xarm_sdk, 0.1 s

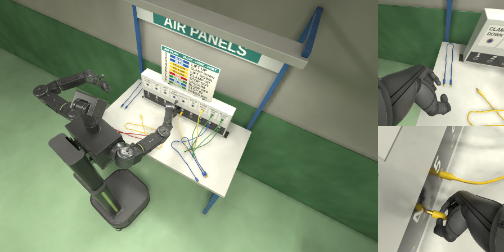R 695 8 859, 37 73 -58, 13 -66 -74, 3, tips 13 27 90, 15 48 91, 6 38 53, -8 37 46, -18 35 42. L 393 369 1056, 10 -61 -78, -64 -64 42, 13, tips 14 -21 90, 14 -57 91, 5 -37 62, -8 -33 55, -18 -32 50. Base. Camera -159 -703 2212, 50 30 -81, 63 -77 10
right.set_servo_cartesian([694.8, 7.5, 859.0, -128.2, -19.8, -11.9])
right.set_gripper_position(31)
right.move_thumb(13.0, 27.2, 90.2)
right.move_index(15.4, 47.7, 91.2)
right.move_middle(5.6, 37.9, 52.5)
right.move_ring(-8.3, 36.6, 46.3)
right.move_little(-18.3, 35.4, 42.3)
left.set_servo_cartesian([392.9, 368.7, 1056.3, 151.8, -27.1, -31.3])
left.set_gripper_position(140)
left.move_thumb(14.1, -21.1, 90.4)
left.move_index(14.2, -57.3, 91.1)
left.move_middle(5.5, -36.6, 62.1)
left.move_ring(-7.9, -33.3, 55.1)
left.move_little(-17.8, -32.3, 49.6)
base.move(0.0, 0.0, 0.0)

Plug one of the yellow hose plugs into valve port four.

right.set_servo_cartesian([698.6, 7.4, 858.6, -128.2, -19.6, -12.0])
right.set_gripper_position(0)
right.move_thumb(18.8, 50.1, 76.2)
right.move_index(20.4, 27.8, 76.2)
right.move_middle(5.6, 37.8, 52.6)
right.move_ring(-8.7, 36.7, 46.1)
right.move_little(-17.9, 35.0, 42.7)
left.set_servo_cartesian([393.5, 368.7, 1056.0, 151.8, -27.0, -31.3])
left.set_gripper_position(139)
left.move_thumb(14.2, -21.0, 90.4)
left.move_index(14.1, -57.8, 91.1)
left.move_middle(4.7, -36.1, 62.0)
left.move_little(-17.6, -32.3, 49.6)
base.move(-0.1, -0.2, 0.0)
